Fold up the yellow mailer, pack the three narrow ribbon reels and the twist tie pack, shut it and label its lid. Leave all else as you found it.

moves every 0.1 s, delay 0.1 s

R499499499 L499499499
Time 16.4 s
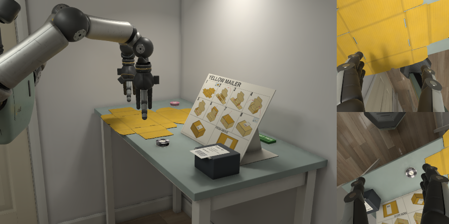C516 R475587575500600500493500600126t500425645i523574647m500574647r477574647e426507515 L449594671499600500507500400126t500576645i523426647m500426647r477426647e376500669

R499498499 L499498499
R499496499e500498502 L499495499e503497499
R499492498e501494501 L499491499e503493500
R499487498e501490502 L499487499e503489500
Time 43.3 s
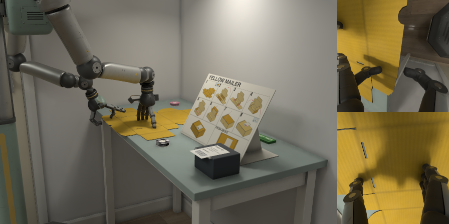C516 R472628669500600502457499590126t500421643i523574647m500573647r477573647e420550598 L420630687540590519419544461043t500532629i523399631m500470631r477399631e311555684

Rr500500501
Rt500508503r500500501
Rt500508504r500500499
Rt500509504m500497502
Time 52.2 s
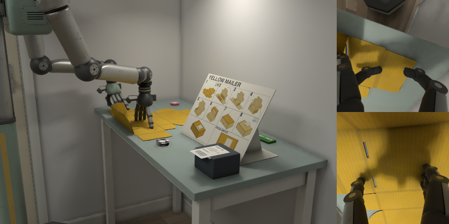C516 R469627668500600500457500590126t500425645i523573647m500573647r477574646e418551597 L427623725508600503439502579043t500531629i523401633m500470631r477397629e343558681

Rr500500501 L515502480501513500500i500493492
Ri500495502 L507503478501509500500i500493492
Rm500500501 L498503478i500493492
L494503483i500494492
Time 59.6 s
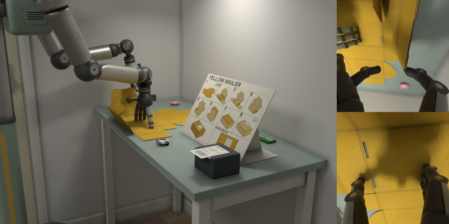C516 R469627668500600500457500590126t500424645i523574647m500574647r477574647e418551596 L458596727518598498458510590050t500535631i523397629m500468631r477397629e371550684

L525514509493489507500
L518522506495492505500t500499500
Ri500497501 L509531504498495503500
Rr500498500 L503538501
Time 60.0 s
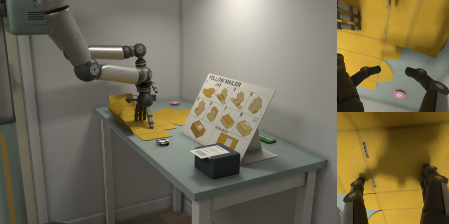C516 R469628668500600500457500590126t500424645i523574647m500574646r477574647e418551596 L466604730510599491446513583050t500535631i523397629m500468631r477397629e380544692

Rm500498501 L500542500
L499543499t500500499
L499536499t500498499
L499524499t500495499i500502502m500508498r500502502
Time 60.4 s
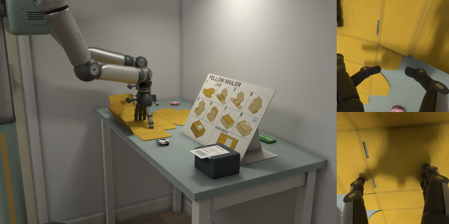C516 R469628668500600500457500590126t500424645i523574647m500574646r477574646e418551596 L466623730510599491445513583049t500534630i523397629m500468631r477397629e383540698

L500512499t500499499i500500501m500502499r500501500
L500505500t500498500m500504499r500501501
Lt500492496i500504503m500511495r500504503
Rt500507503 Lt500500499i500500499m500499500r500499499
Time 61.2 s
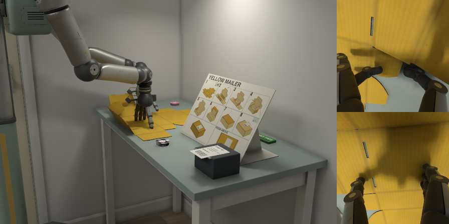C516 R469628668500600500457500590126t500424645i523574647m500574647r477574646e418551597 L466627730510599491446513583042t500531629i523399631m500471630r477398629e384539699

Rm500497501 L502505500500499500500
Rr500498501
Rm500497500 L500503499i500499499
hold
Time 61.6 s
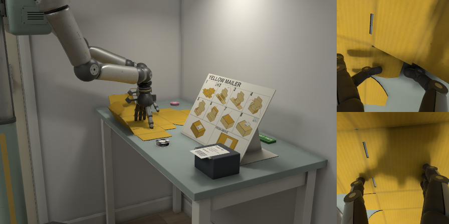C516 R469628668501600500457500590126t500424645i523574647m500574647r477574646e418551596 L467628730510599492445512582043t500531628i523397629m500471630r477398629e385537700

hold
L501501496t500501502
L503500494
L503501493t500501502
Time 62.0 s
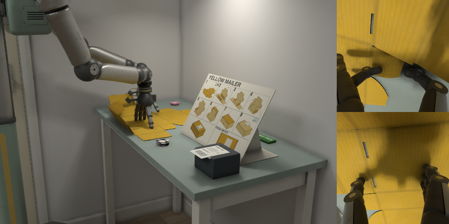C516 R469628668500600500457500590126t500424645i523574647m500574646r477574646e418551597 L468628729510599492445512582043t500532629i523397629m500471630r477398629e386537700

L502501493
L502501493
L502501492
Rr500499501 L502497492
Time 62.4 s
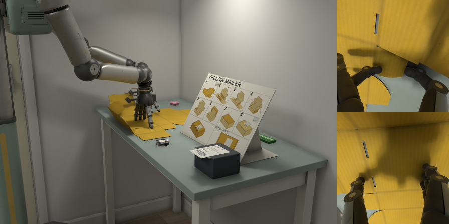C516 R469628668500600500457500590126t500424645i523574647m500574646r477574646e418551597 L468628728510599492445512582046t500534630i523397629m500471630r477398629e386537699

L501492493t500497500
Rm500497502 L502487494t500495498
L503484493t500493498
L504484491t500492497
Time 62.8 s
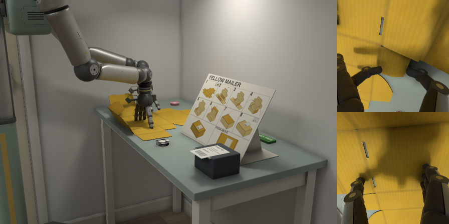C516 R469628668500600500457500590126t500424645i523574647m500574647r477574647e418551596 L469624727510599492445512582049t500537631i523397629m500471630r477398629e384539698

L506483488t500491497
L507484485t500490496
L508486483t500489496
Ri500498501 L509490481
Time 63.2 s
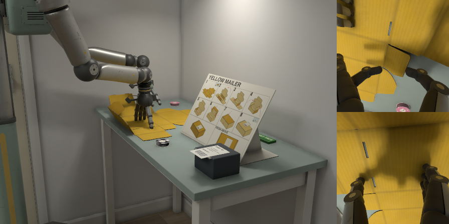C516 R469627668501600501457500590126t500424645i523574647m500574647r477574647e418551596 L470616724510599492445512582047t500535629i523397629m500471630r477398629e383541695

L509492483t500490498
L506493495
Rt500508503 L500494509t500495501
Rm500497501 L495502518t500501502
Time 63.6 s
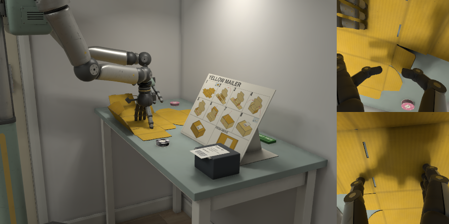C516 R469628668501600500457500590126t500424645i523574647m500574647r477574647e418551596 L472612722510599492445512582037t500526626i523397629m500471630r477398629e384541693

L491513518t500505502
Rt500507503 L489520518t500506502
Rr500498500 L491522516e501495510
L496525508e506493508
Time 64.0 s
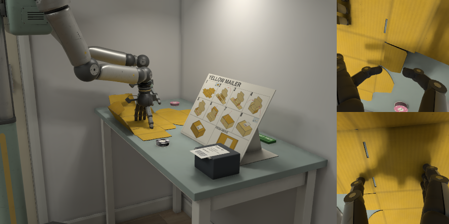C516 R469627668501600500457500590126t500424645i523574647m500574647r477574647e418551596 L469618729510599491445513582041t500530628i523397629m500471630r477398629e383540697

Rm500497501 L500527498
L506517486
L511504478
L510490480
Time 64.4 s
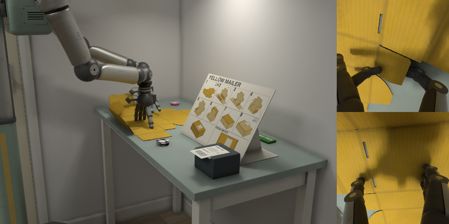C516 R469628668500600500457500590126t500424645i523574647m500574647r477574646e418551596 L470627726510599491445513582043t500531629i523397629m500470630r477398629e387537699

L507481485
Rr500498501 L507479486498500500500
L508481484497499499500
L510485482495498498500
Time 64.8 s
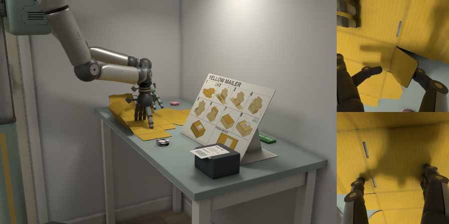C516 R469628668500600500457500590126t500424645i523574647m500574647r477574646e418551596 L474619719511599489444515582043t500532629i523397629m500470630r477398629e386539693

Rm500496501 L510488481494497498500
L507493487496498498500
L503498494498499499500
Rr500498501
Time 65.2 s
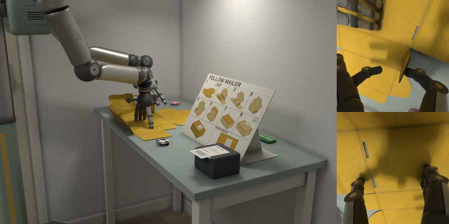C516 R469628668500600500457500590126t500424645i523574647m500574646r477574646e418551597 L477616713514598484443521579044t500532629i523397629m500470630r477398629e387540690

hold
L500500499
L505500491497499499500
L510500482494498498500
L512503478493497497500
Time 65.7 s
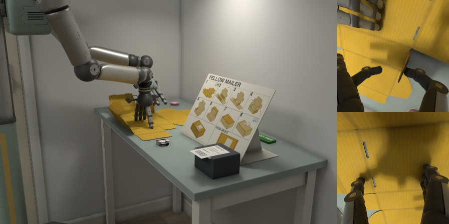C516 R469628668500600500457500590126t500424645i523574647m500574646r477574647e418551596 L478616711515597481442525578044t500532629i523397629m500470630r477398629e389538688

Rm500497502 L510508479493497497500
L508514482494498498500
L507516485496499499500
L504512491
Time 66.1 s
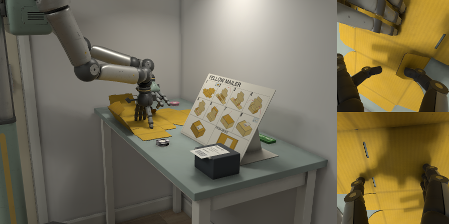C516 R469627668500600500457500590126t500424645i523574647m500574647r477574646e418551596 L482620702519594472440534573044t500532629i523397629m500470630r477398629e393535688

L500505497
L495490510503501501500t500499500
R498509496 L488479523506502502500
R498499496m500496501 L481484535510504503500
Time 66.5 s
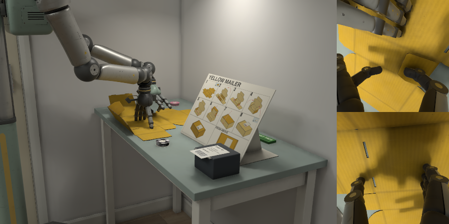C516 R469627668500600500457500590126t500424645i523574647m500574647r477574646e418551596 L482621703518595473440532573043t500531629i523397629m500470630r477398629e392535688

R498485496t500507502 L477493540512505505500
R498467498r500499501 L481483528509504504500
R498454499t500498499i500501499m500502499r500501500 L486466511506503502500t500501500
R496452494500501500500t500494498m500503499 L478464501506506502500
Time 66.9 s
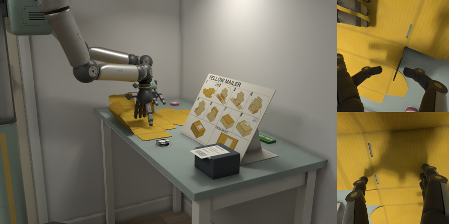C516 R469618667500600500457500590121t500431647i523572648m500570648r477573647e414553596 L474612718512598487444517581043t500531629i523397629m500470630r477398629e383542689

R494459489500503500500t500494498i500502499m500503499r500501499 L467471501508508503500
R491471480500507500500 L461476503510509504500
R487483470501510499500 L462478504510510505500
R483493461501512499500 L475487502
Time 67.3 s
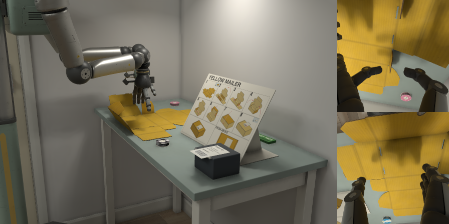C516 R466603661500600501463499593126t500426645i523574646m500573647r477574647e405555592 L460599719507600499453504588043t500532629i523397629m500470630r477398629e372550685

R480498455501514499500 L491495500502502502500
R479501453501515499500
R479501453501515499500
R480501454501515499500
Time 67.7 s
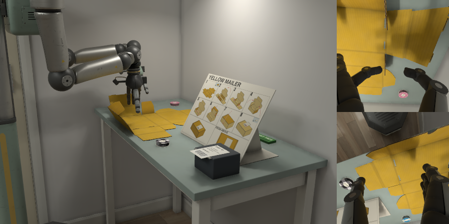C516 R458602645503600503481498598126t500425645i523574646m500573647r477574646e394558581 L456597719505600503457500590043t500532629i523397629m500470630r477398629e371550684

R479501454501515499500
R479501453500515499500e469495463
R478500454501515499500e468492464
R479500454501515499500
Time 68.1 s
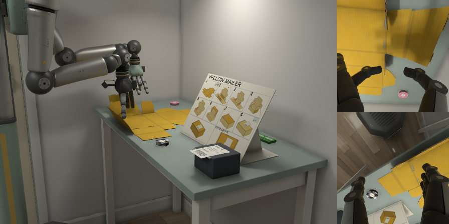C516 R448602623505600503506496600126t500425645i523574646m500573647r477574646e375557561 L456597719505600502457500590043t500532629i523397629m500470630r477398629e371550685

R479501455501515499500
R479501454501515499500
R481500458501514499500
R487500473500509500500
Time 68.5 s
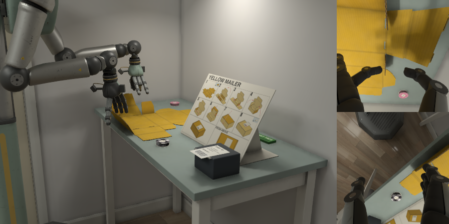C516 R440602605507600504526494596126t500425645i523574646m500573647r477574646e361551553 L456597719504600502457500590043t500532629i523397629m500470630r477398629e371550685

R495500491
hold
hold
hold
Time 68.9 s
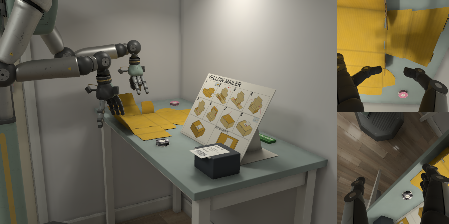C516 R437602599508600504533494594126t500425645i523574646m500573647r477574646e355548551 L456597719505600502457500590043t500532629i523397629m500470630r477398629e371550685

hold
L497499499
R498500500 L497499499
hold
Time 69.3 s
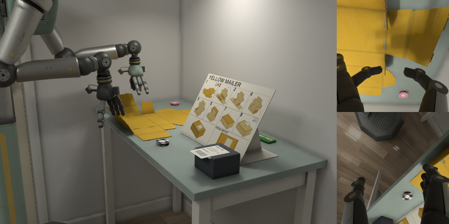C516 R437602599508600504533494594126t500425645i523574646m500573647r477574646e355548551 L456597719505600503457500590043t500532629i523397629m500470630r477398629e371550685

hold
L499499500
hold
Lt500501502i500502501m500498502r500501501
Lt500508509i500508506m500489510r500508506
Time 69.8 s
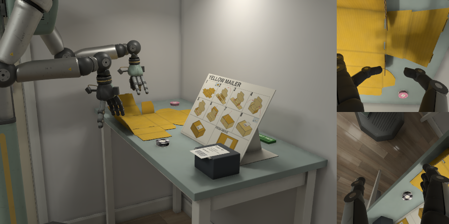C516 R437602599508600504533494594126t500425645i523574646m500573647r477574646e355548550 L455597719505600502457500590043t500532629i523397629m500470630r477398629e371550684

Lt500527517i500518512m500473516r500518512
Lt500534515i500524515m500467514r500524515
Lt500532508i500521512m500472507r500521512
hold
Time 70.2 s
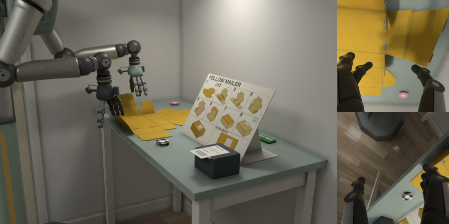C516 R437602599508600504533494594126t500425645i523574646m500573647r477574646e355548550 L455597719505600502457500590110t500563647i523420644m500436647r477420644e371550684

Lt500512498m500491499
Lm500495499
hold
Ri500502500r500502500 Lm500498500
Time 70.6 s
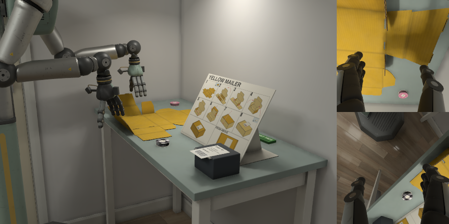C516 R437602599508600504533494594126t500425645i523574646m500573647r477574646e355548550 L455597719505600502457500590126t500574645i523425646m500427647r477426647e371550684

Ri500509496r500509496
Ri500514493r500514493 Lt500501500
Ri500519489r500519489
Rr500515491
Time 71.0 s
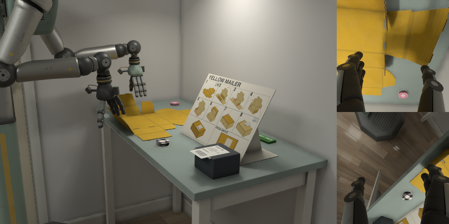C516 R437602599508600504533494594126t500425645i523584642m500573647r477584642e355548550 L455597719505600502457500590126t500576645i523425646m500426647r477426647e371550684

Ri500513491r500513491
Ri500510492r500510492
hold
hold
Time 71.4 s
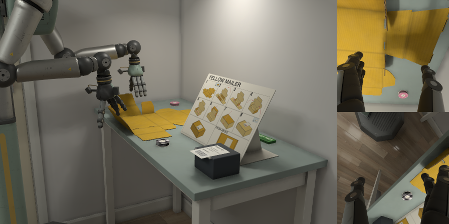C516 R437602599508600504533494594126t500425645i523600631m500573647r477600631e355548550 L455597719505600502457500590126t500576645i523425646m500426647r477426647e371550684

R497515502t500503500m500497500 L504501481
R495530506t500507500m500493500 L508503462
R495536506t500509500m500491500 L510504453
R495536506t500510499m500490499 L510504453500501501500
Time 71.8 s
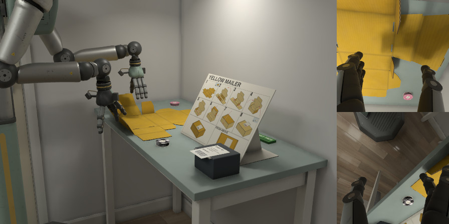C516 R436613601508600503533494594118t500431646i523603629m500567647r477603629e359548545 L458599706505600502456500590126t500576645i523426646m500426647r477426647e370551681

R495536507t500509499m500490499 L509506456
R495533507t500508500m500489500 L508508462
R496521505t500507500m500489500 L505515471499500500500
Rt500506500m500489500 L503522482
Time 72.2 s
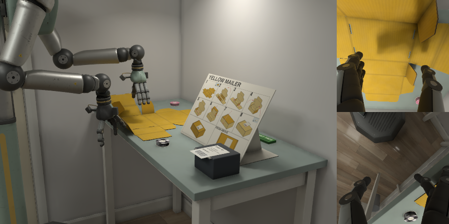C516 R435626603508600503533494594098t500440645i523603629m500555647r477603629e365549541 L462602691504600502457499590126t500576645i523426646m500426647r477426647e371551678

Rt500507500m500489498 L500528493
R499498501500501500500t500507499m500489493 L498532499
Rt500508500m500488489 L498533501e499500505
R499499500t500509499m500489486 L499532500
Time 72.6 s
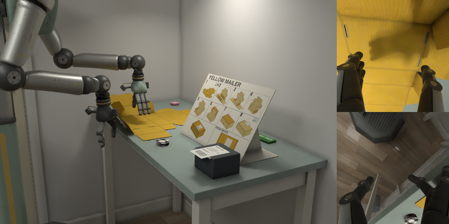C516 R434626603508600503534494594073t500448645i523603629m500538640r477603629e365549541 L462617688503600501457500590126t500576645i523426646m500426647r477426647e371551680

Rt500509496m500496493 L499524500
Rt500509493m500496495 L498515500
Rt500509490 L498508500
Rt500510488m500497498 L499506500
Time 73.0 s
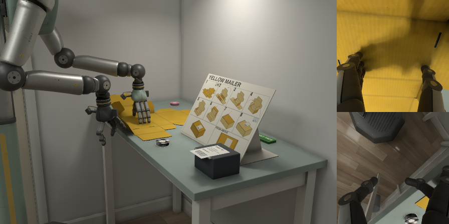C516 R434626603508600503534494594057t500458641i523603629m500532632r477603629e365549541 L462625688503600501457500590126t500576645i523426646m500426647r477426647e372550681

Rt500508491m500501500 L499507500
Rt500506499i500498502m500492497r500498502 L498509500
Rt500496503i500499500m500499500r500500499 Lt500499501
Rt500499499i500500499r500500499 L498509501t500498501i500501501
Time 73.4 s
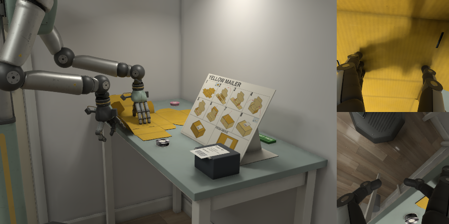C516 R434626603508600503534494594042t500467633i523602630m500527630r477602630e365549541 L463625688504600501458501591126t500577644i523425646m500426647r477426647e372550681

Rt500502497i500501499m500501500r500501499 L496509506i500502501
Rt500507497i500498502m500490496r500499502 L493509511m500501500
Rt500500499i500501500m500501500r500501500 L491509515t500498501
Rt500500499 L489509516
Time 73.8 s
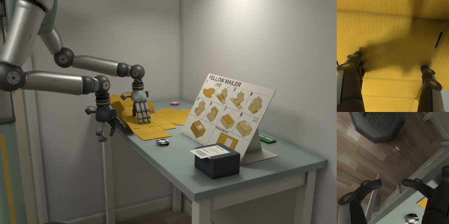C516 R434626603508600504534494594038t500469630i523601630m500524628r477603629e365549541 L462625690504600502458500591126t500575645i523423646m500424646r477424646e372550682

Rt500499499 L490509512i500505502m500503501r500503501
L492509506m500504501
L495509501i500506502m500504502r500504501
L496509498t500500501i500507502m500505502
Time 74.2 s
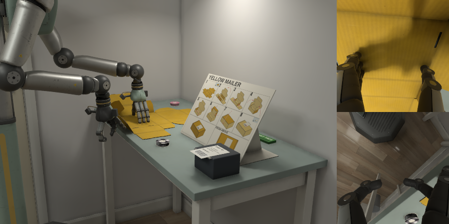C516 R434626603508600503534494594043t500468629i523603629m500529630r477603629e365549541 L461625692504600502458500591126t500575645i523423646m500424645r477424646e371551683

L496509498t500500501
Lt500499500i500506502m500504502r500503501
Li500505502r500502501
Lt500498500
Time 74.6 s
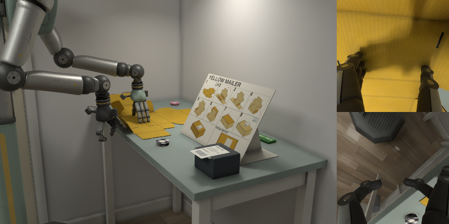C516 R434626603508600503534494594043t500468629i523603629m500529630r477603629e365549541 L461625692504600501458501591126t500577645i523426646m500426647r477427646e371550682

hold
Lt500497501
R500500501
R501500502 Li500506503
Lt500496502r500502502
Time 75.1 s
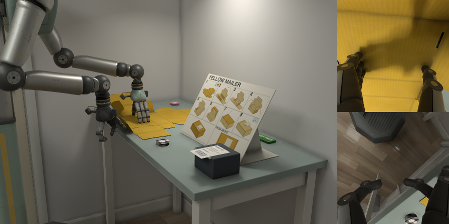C516 R434626603508600503534494594043t500468629i523603629m500529630r477603629e366549541 L461625692505600501458501591126t500577644i523426646m500426647r477426646e371550682

R500499501
Lt500495502
Lr500502501
L495510500t500495502
L495511500r500502500
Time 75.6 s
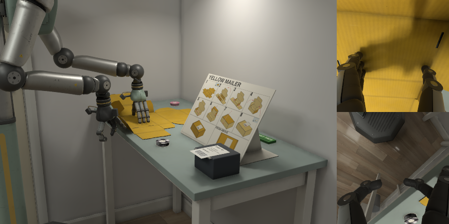C516 R435626603508600503534494594043t500468629i523603629m500529630r477603629e366549542 L461625692505600501458501591126t500577644i523426647m500426647r477426647e371550682

L495512500
Lt500494503
hold
hold
R510500507 Li500507502
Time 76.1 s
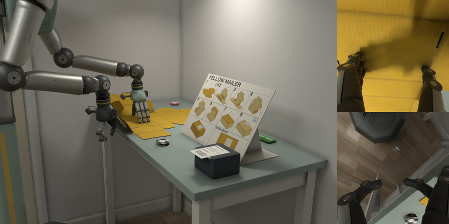C516 R434626603508600503534494594043t500468629i523603629m500529630r477603629e366549542 L461625692504600501458501591126t500577644i523425647m500426647r477426647e371550682

R520500513500501500500 Lt500493503r500501500
R525499515 Lm500503501
R526499514500500500500 Li500507503
R530499512499493499500
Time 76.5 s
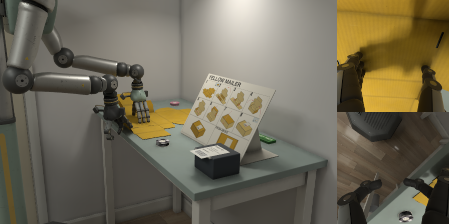C516 R444626609508600504535494594043t500468629i523603629m500529630r477603629e371554550 L461625692504600501458501591126t500577644i523425646m500426647r477426646e371550682

R535499512499485499500 Lt500492503
R536498515499482499500i500501499
R534498520499482499500
R529498524498482499500 Li500508503r500502501
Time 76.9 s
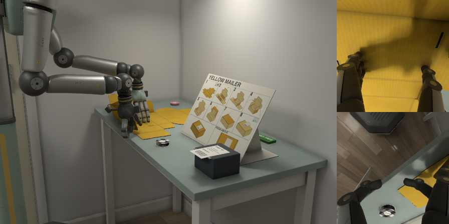C516 R457626614508600504514495599044t500468629i523601630m500529630r477603629e379557558 L461625692504600501458501591126t500576645i523425646m500426646r477426646e371550683

R524498527498482499500i500502498
R519498529498482499500
R514499530499482499500
R509499531499482499500 Lt500492503i500509503
